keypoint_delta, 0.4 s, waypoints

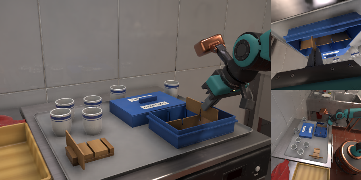R 211 277 731, -30 80 52, -87 -1 -49, 2. Camera 1211, 0 30 95, 100 -2 0

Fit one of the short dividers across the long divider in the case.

R500512500497500498505500502
